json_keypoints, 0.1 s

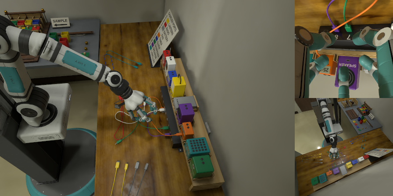R 585 -90 125, 58 -27 -77, 78 46 43, 52, tips 0 -34 146, 32 -10 146, 20 28 147, -20 27 146, -32 -10 147. Base. Camera 507 -608 906, 9 62 -78, 99 -13 1
{"arm": {"points": [514.6, -57.5, 217.2, 556.6, -106.6, 109.9, 612.5, -73.7, 140.8], "thumb": [0.0, -33.7, 146.4], "index": [32.4, -10.4, 146.5], "middle": [20.1, 27.5, 146.8], "ring": [-20.0, 27.4, 146.3], "little": [-32.3, -10.3, 146.7]}, "base": [0.0, 0.0, 0.000]}

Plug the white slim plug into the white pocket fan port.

{"arm": {"points": [522.9, -38.5, 221.1, 554.6, -77.5, 106.4, 616.0, -65.5, 141.7], "thumb": [0.0, -33.8, 146.3], "index": [32.5, -10.4, 146.4], "middle": [20.4, 27.3, 146.8], "ring": [-20.1, 27.4, 146.3], "little": [-31.6, -10.6, 146.7]}}
